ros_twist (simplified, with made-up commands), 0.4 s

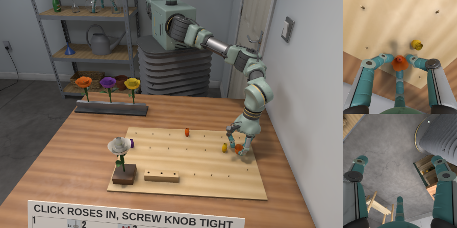R 348 -399 343, 0 0 -100, 0 100 0, 142, tips 0 -82 147, 71 41 147, -71 41 147. L 22 779 42, 11 -1 -99, 64 -77 8, 33, tips 0 24 147, 21 -12 148, -22 -13 147. Base. Camera 492 1307 672, -28 -76 -58, -94 34 0

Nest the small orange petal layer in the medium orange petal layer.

right_twist: {linear: {x: 0.000, y: 0.000, z: 0.000}, angular: {x: 0.00, y: 0.00, z: 0.00}}
right_gripper: {position: 0.142}
right_thumb: {thumb_x: 0.000, thumb_y: 0.000, thumb_z: 0.000}
right_index: {index_x: 0.000, index_y: 0.000, index_z: 0.000}
right_middle: {middle_x: 0.000, middle_y: 0.000, middle_z: 0.000}
left_twist: {linear: {x: 0.013, y: -0.013, z: 0.072}, angular: {x: 0.00, y: 0.00, z: 0.00}}
left_gripper: {position: 0.017}
left_thumb: {thumb_x: 0.000, thumb_y: -0.002, thumb_z: -0.003}
left_index: {index_x: -0.006, index_y: 0.003, index_z: -0.005}
left_middle: {middle_x: 0.007, middle_y: 0.003, middle_z: -0.004}
cmd_vel: {linear: {x: 0.000, y: 0.000}, angular: {z: 0.000}}
